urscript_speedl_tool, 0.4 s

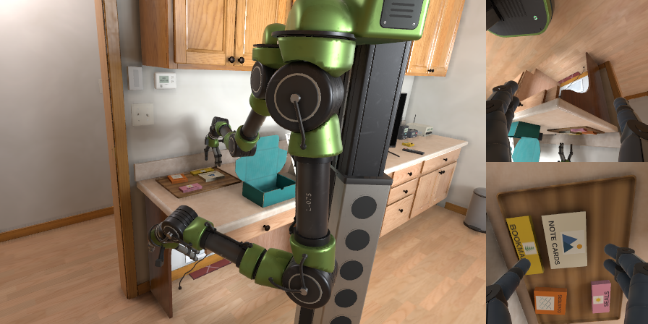R -146 548 1615, 0 100 0, 61 0 -79, 102, tips 0 -60 145, 12 59 147, -12 59 147. L -192 593 826, 8 82 57, -99 0 13, 126, tips 0 75 145, 12 -74 147, -12 -74 147. Base. Camera 1413, 2 32 95, 100 -5 0

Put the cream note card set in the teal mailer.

speedl(in_tool([0.001, 0.003, 0.129, 0.00, 0.00, 0.00]), a=5) # right
rq_move(49) # right
set_thumb([0.000, 0.000, 0.000]) # right
set_index([0.000, 0.000, 0.000]) # right
set_middle([0.000, 0.000, 0.000]) # right
speedl(in_tool([0.000, 0.000, 0.000, 0.00, 0.00, 0.00]), a=5) # left
rq_move(0) # left
set_thumb([0.000, 0.000, 0.000]) # left
set_index([0.000, 0.000, 0.000]) # left
set_middle([0.000, 0.000, 0.000]) # left
set_base([0.000, 0.000, 0.000])
